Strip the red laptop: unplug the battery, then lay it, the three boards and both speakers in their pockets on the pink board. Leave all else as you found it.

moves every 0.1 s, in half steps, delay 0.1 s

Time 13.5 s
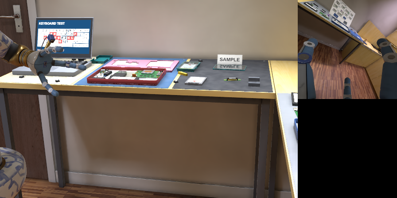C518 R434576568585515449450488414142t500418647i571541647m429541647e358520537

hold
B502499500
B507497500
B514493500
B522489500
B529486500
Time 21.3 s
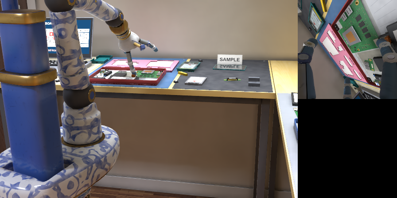C518 R489593683533576556410542496142t500420647i569540647m430540647e433521578

R500482504t500511500i489494500m510494500
R498474501499502503500t500508500i490494500m509495500
R492466497501510511500t500506500i490494500m509495500
R483464493501518520500t500504500i490494500m509495500
R473470491503528528500t500505500i490494500m509495500
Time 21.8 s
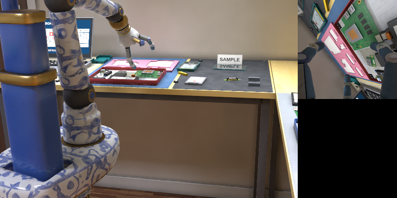C518 R487587683532578554407538500112t500435647i555532647m445532647e432522577

R468478489502536535500t500506500i490494500m509495500
R465486488500540536500t500508500i490494500m510494500
R465492488499540534500t500508500i490494500m510494500
R464494486499540534500t500509500i490494500m510494500
R464496486497542535500t500508500i490494500m510494500
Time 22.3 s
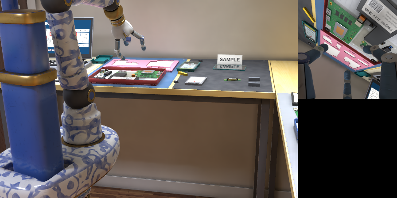C518 R479582679524586545406509532083t500445647i540523647m459524647e430522577

R467498487496544533500t500508500i490494500m511494500
R465502488494544532500t500509500i489494500m511494500
R464502486492544529500t500512500i489494500m511494500
R464502486491546527500t500512500i490495500m510494500
R465504488493548526500t500513500i495497500m505497500e489498514
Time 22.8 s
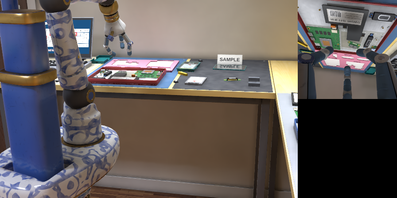C518 R469583675515593533426488566051t500459647i525515647m474515647e428521579

R465506488490548525500t500513500i496498500m504497500
R464508486489546523500t500504499i498499499m503498499
R464510486487546520500t500508497i488493495m513492495
R464514486488548517500t500503500i500499500m501500500
R465516488487550515500t500506499i495497498m506497498
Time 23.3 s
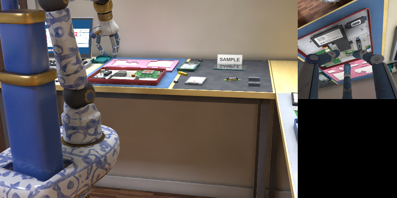C518 R459585671507598520465484592027t500473645i516510645m484509645e427521583

R465518488485550514500t500513495i487492493m513493492
R465522488485548514500t500501500i504502501m496502501
R467530487485546510500t500498502
R470536488487544506500
R476542492489534505500
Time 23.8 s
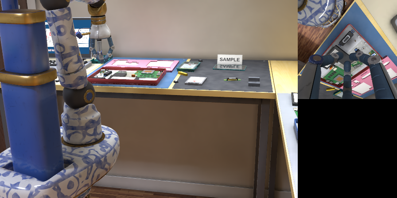C518 R450591667503600505509495600025t500478646i517510645m483510645e428521586

R486542494493524504500
R492536497496514502500
R496524497
R500512500500500500500
hold
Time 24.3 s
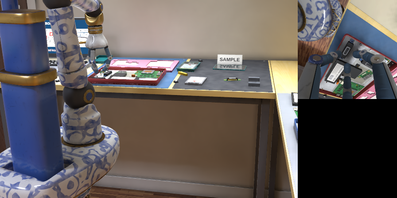C518 R447600666501600500524500597031t500476647i520511646m480511646e429520588

R500500500
R500500500
R500502500
R500508500
R498516501499498503500
R498522501
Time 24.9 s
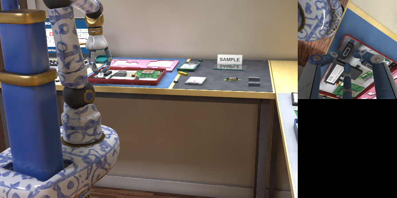C518 R447602666501600500524500597031t500476647i520511646m480511646e429520589

R498522501
R497518499500498500500
R500514500
R500512500
R500508500t500501500i498500500m502499500
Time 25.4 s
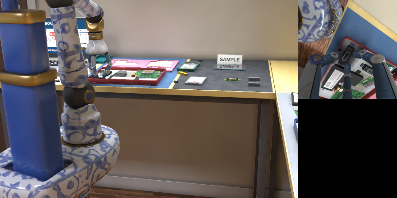C518 R447606666500600499522501597029t500479646i520511646m480511646e431520591

R500504500t500503501i497498501m504498500
hold
R501502502t500498501i496498500m504497500
Ri495497500m505497500
R500502504i494496500m505497500
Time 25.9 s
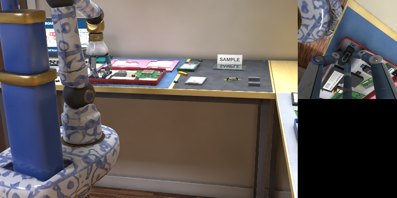C518 R447607667500600499522501597025t500480647i518511647m483510647e431520591

Rm505497500
Ri494496499m501499499
Ri494496499
Ri493496499
Ri494495499
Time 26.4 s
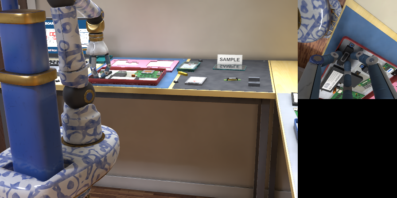C518 R447607667500600499522501598020t500478647i512508648m486509647e431520591

Ri493495499
Ri493494498
Rt500506498i491493494m506496497
Rt500512495i485489489m513492493
Rt500517493i480486484m518489489
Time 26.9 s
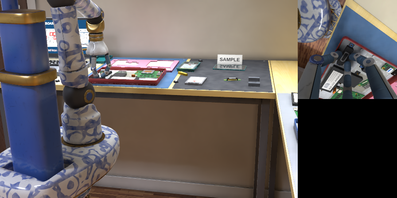C518 R447607667500600499522501598015t500478647i507507648m488508645e431520591

Rt500516493
Ri486487488
Ri486487488
R500496500
R500488500
R501478502t500512495i487488490m511492493
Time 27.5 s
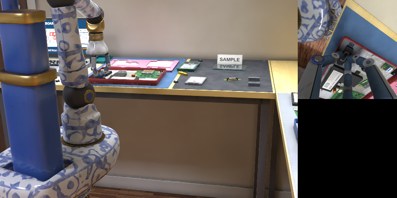C518 R447606667500600499522501598005t500483645i503505645m492505643e431520591

R502468508t500511495i486489490m511493493
R507464537t500512494i486489489m512493492
R514464573i486490489
R520474604
R523484618
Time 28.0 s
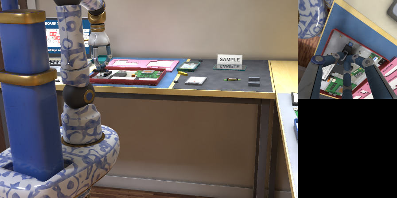C518 R449597680500600499522501597005t500482646i503504645m492504643e439520602

R524494624
R524500629
R523508627
R522516625
R519524607
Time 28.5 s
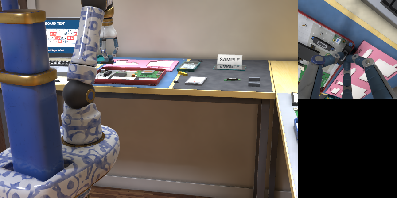C518 R455598713499600498523502597005t500482646i503504645m492504643e455531633

R516530586
R509530554504498498500
R504528527
R502516508
hold
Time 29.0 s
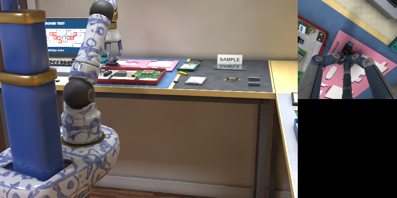C518 R457605726500600499522501598005t500482646i503504645m492504643e458540645

hold
hold
R502500499
R504500498
R504502498501502502500
R504504498
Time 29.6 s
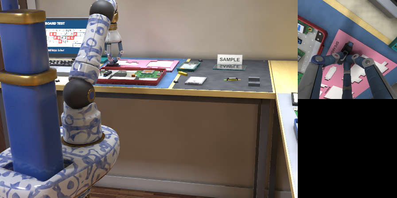C518 R457605726500600500522500598005t500482646i503504645m492504643e458540644

R502506499
R500508500
R500508500
R500506500
R500504500
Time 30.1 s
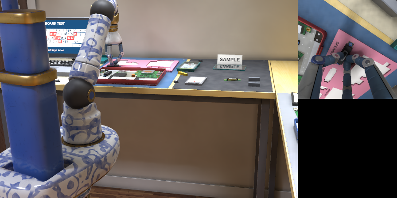C518 R458607726499600500523500597005t500482646i503504645m492504643e458540644

R499504498m512494493
Rt500508496i493494494m507497496
R500502496t500501499i506501499m496502501
R500500496t500496501i515506502m489506503
R498498496t500494502i515507502m489506503
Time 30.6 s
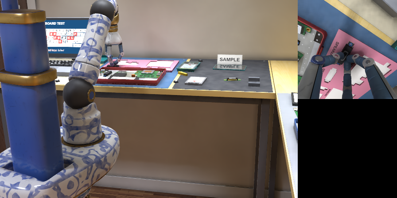C518 R457607725499600500523500597007t500483645i505505644m491505643e458539644

R499498498t500493502i514507502
Ri507503501
Rt500499501i502501501
Rt500501500
R500496500
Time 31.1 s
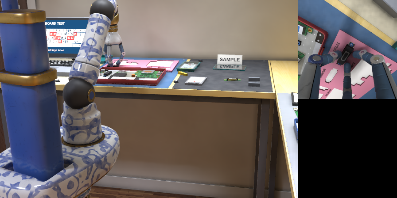C518 R457607725499600500523500597030t500476647i520511647m481511646e458539643

R500482500
R500468496500496500500
R501460479500482500500
R504458462500466500500t500498500i502501500m497502501
R507466447500452500500t500492500i507504500m492505501e508470449
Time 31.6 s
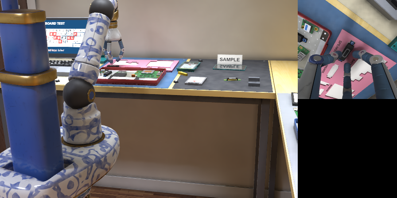C518 R458600722499600500514500599029t500477647i519511647m481511646e458536639

R506478441500446500500t500487500i512507499m488507500
R507486438500444500500t500483500i515509500m485509500
R507490438500444500500t500482500i516509500m484509500
R507492438498444501500t500483500i516509500m485509500
R506494437497444499500m489506500
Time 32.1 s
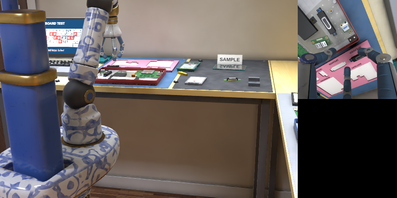C518 R460595707499600501466499594068t500457647i536521647m464521647e457528623

R506498437497442499500
R506500437500444500500
R507500438498444501500
R507502438498444501500
R506508439498444501500
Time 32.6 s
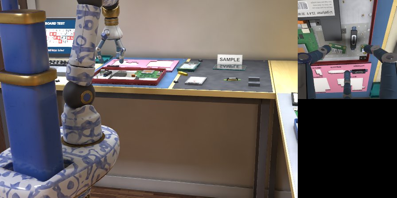C518 R462595690500600500424500565087t500448647i545526647m456525647e449522609

R506510439500444500500
R506514448500452500500
R506516457500460500500
R502520472498474501500
R502520486497488499500
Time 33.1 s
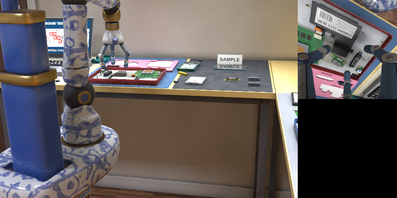C518 R463599677500600501404500527087t500448647i545526647m456525647e439520600

R500514496
hold
R500500500500500500500
hold
hold
R503508501
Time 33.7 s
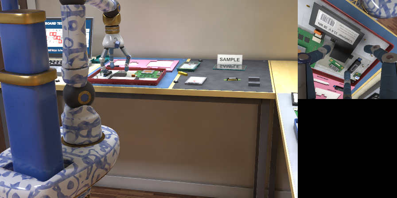C518 R463601676500600500403500524087t500448647i545526647m456525647e439520600

R503518501
R503524501
R502524499
R500522500
R500518500t500503500i498499500m502499500
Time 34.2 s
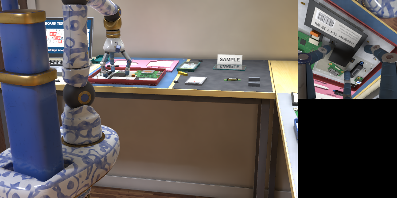C518 R464607676500600500403500524087t500448647i545526647m456525647e441520602

R500512500t500508500i493496500m507496500
R500506500t500512500i490494500m510494500
Rt500512500i490494500m511494500
Rt500499500i489494500
Ri489494500m510494500
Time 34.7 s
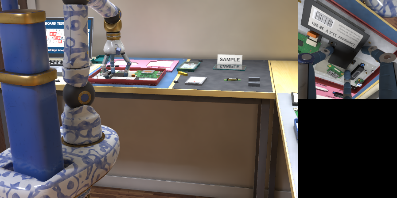C518 R464608676500600500403500524073t500456647i537521647m460523647e441520602

R499506498i489494500m510494500
Ri489494500m511494500
R502506499499500498500i490495499m511494499
Ri494497499m512494499
Ri493497499m501500499
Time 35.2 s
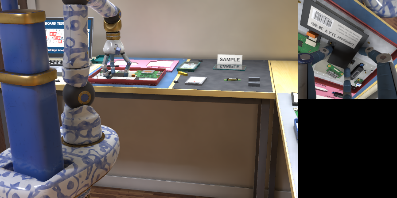C518 R464608676500600500403500524066t500452647i533518647m467519647e441520602

Ri497499499m502499499
Rt500509499i489494497m510494497
Rt500517497i481488493m520488493
Rt500521495i475484489m526485490
Rt500521495i480485491m519485492
Rt500524494i485484492m514484493
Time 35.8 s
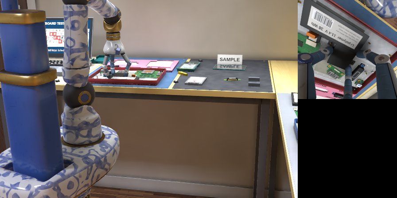C518 R464608676501600500403501524050t500455646i521517644m479518644e441520602

Rt500523495i489483494m509484495
Rm509483495
Ri490482494m508482495
hold
R502500499i491481493m507482494
R502494499
R502486499i492481493m506482494
R503476501
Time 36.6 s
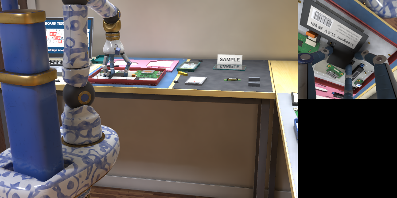C518 R463607676500600500403500524049t500454647i520516645m479516644e441520601

R503468514i493481494m505482495
R503462541i484487491m515488492
R499466574
R499474601500498500500
R498482617i490488494m512486493
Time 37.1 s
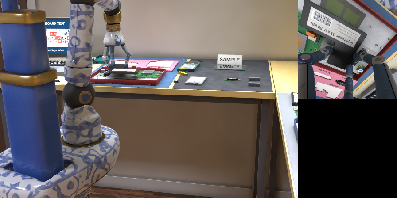C518 R463599690500600500403500524043t500454647i513514643m484517643e452523610

R497490624i494488495m508484494
R496496627
R497498624i495487495m506483494
R496500627502498499500
R497504624i496487496m505482495
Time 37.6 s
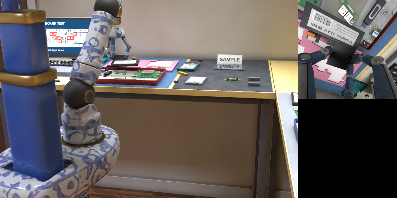C518 R462597722500600499403500523043t500453647i513514643m485517643e464540641

R495506607
R496508578
R500506558504498498500
R500506545i498487496m505481494
R497514530
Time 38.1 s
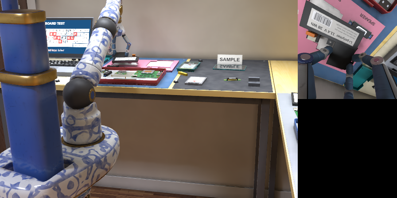C518 R462600742499600500402499522043t500453647i512514643m484516643e454564666

R495518518e468556534
R499510507i499487497m505480494e482532518
hold
R501498497499500498500
Rt500525494i501487497m504480494
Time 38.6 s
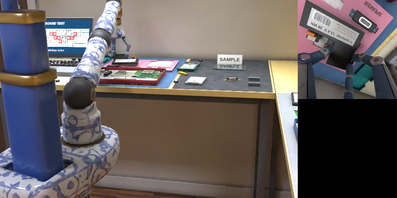C518 R461602745500600501402500522043t500453647i512514643m484516643e450571670

hold
hold
Ri502488498m504480494
hold
Ri503487498
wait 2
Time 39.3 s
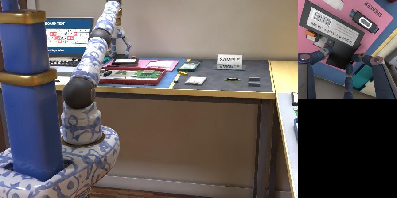C518 R461602745500600501402500522043t500452647i513513643m483515643e450571670

hold
Ri504487499e513480491
Re522464482
R502498499e523462480
Re519462484
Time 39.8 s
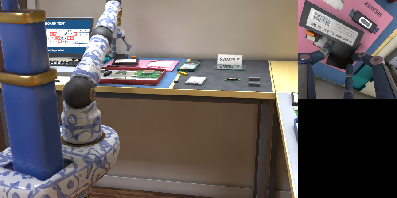C518 R461602745500600501402500522043t500452647i514513644m484515643e454566667

Ri503486498m503481495e517460485
R499498498e518458487
Re518458487
Re517456489
R502500499e515454490
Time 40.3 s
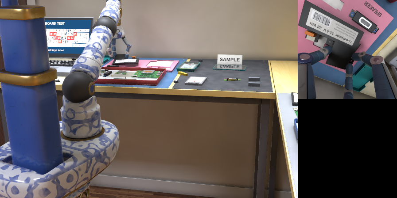C518 R461603745500600500402500522044t500452647i515512644m484515644e458555664

Re514454493
Re513454494
R499498498e511456495
Re512458496
Re510460497
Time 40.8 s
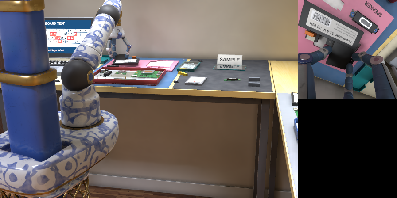C518 R461603745500600500402500522044t500452647i515512644m484515644e462543663

Re509462500
Re509462500
Re507462501
Re507464501
Re506466504
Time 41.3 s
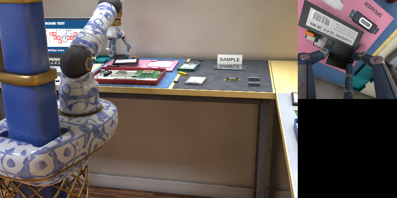C518 R461603745500600501402500522044t500452647i515512644m484515644e464533663

Re506466504
Re504470503
Re504474503
R499498498e504480503
Re504482503
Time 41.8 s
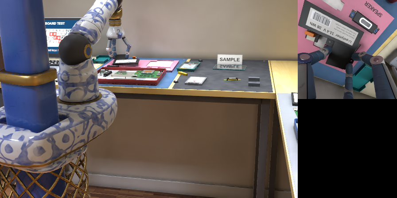C518 R461603745500600501402500522044t500452647i515512644m484515644e466526664

Re501484502
R500496500
Re501492502
hold
hold
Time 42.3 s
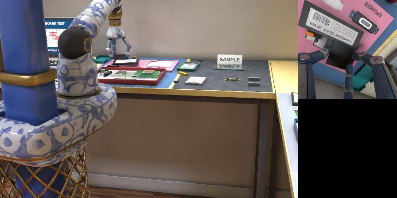C518 R461602745500600501402500522044t500452647i515512644m484515644e466523665

hold
hold
R500494504500502500500
R500492513500504500500
R499492525498506501500
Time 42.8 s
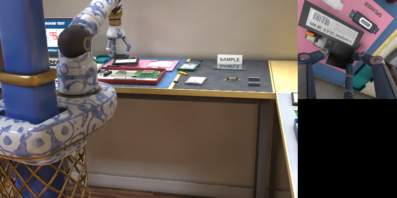C518 R461602745500600501403500523044t500452647i515512644m484515644e465525665

R498494532497508499500
R498498532499508498500
R499500525499506498500
R501502515500504500500
R499506507
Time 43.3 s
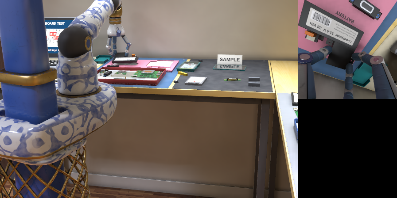C518 R461602752500600499404500529044t500452647i515512644m484515644e459536672

R499508503
R500512500
R500514500
R499514498
R499512498
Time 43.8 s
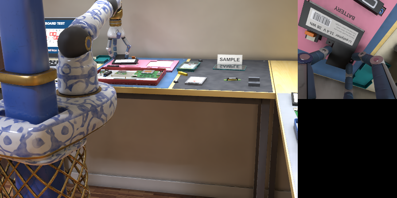C518 R461605753500600500404500529044t500452647i515512644m483515644e459537672

R500510500
R500508500
hold
Ri501486496m504483494
hold
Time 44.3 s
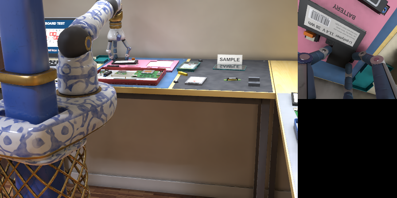C518 R461607753500600500404500529044t500452647i516512644m483514644e459538672

hold
R501500497
R501500497499498498500
hold
R499500498500498500500t500520496i498493498m505490496
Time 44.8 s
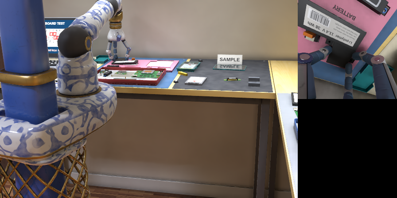C518 R461608753500600499404500528044t500452647i517512644m483514644e459538672

R499498498t500507499i500496499m501496499
Rt500499500i501500500m499500500
Rt500498500i501500500m498500500
Rt500498500i502501500m497501500
Rt500498500i503501500m497501500
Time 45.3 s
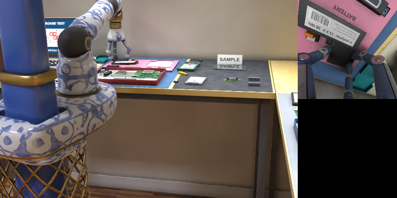C518 R461607753500600500404500528047t500450647i517513644m483515644e460537672

Rt500494500i508504501m492503501
Rt500491500i518509502m482508502
Rt500494499i521510502m480509502
Rt500499500i517508502m483507502
Rt500503500i510504501
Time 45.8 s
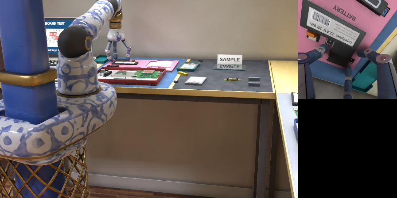C518 R461607753500600500404500528077t500442646i535521646m465522646e459537672

Rt500504500i505502500
Rt500504500m498500500
R500498500t500504500
Rt500505500m499500500
R500496500
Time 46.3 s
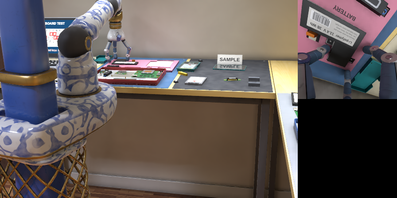C518 R461607753500600499404500528083t500448647i542524646m458524647e459537672

hold
hold
hold
R500480500
R504462494
